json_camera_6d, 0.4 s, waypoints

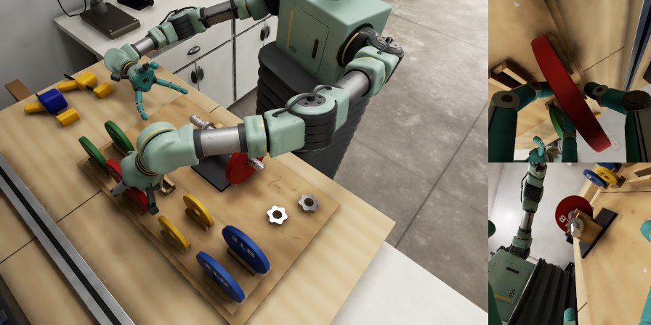R -249 -214 916, 75 54 -39, -1 59 81, 142, tips 0 -95 137, 80 46 139, -81 47 139. L -274 47 725, -54 31 78, -57 55 -61, 43, tips 0 29 147, 25 -15 147, -26 -15 147. Base. Camera 738, 1 -59 -81
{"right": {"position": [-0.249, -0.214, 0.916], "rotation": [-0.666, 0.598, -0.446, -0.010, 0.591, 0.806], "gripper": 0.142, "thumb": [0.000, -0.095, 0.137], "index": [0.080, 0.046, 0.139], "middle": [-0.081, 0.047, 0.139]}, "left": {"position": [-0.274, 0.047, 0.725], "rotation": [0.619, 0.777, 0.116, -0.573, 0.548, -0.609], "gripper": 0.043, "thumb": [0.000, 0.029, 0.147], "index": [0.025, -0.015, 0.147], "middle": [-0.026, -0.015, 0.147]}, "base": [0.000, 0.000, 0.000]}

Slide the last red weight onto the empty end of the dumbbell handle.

{"right": {"position": [-0.249, -0.214, 0.915], "rotation": [-0.667, 0.597, -0.446, -0.015, 0.588, 0.809], "gripper": 0.142, "thumb": [0.000, -0.100, 0.135], "index": [0.086, 0.050, 0.135], "middle": [-0.086, 0.050, 0.135]}, "left": {"position": [-0.284, 0.052, 0.746], "rotation": [0.618, 0.778, 0.118, -0.570, 0.546, -0.613], "gripper": 0.029, "thumb": [0.000, 0.021, 0.147], "index": [0.019, -0.011, 0.147], "middle": [-0.019, -0.011, 0.147]}, "base": [0.000, 0.000, -0.001]}
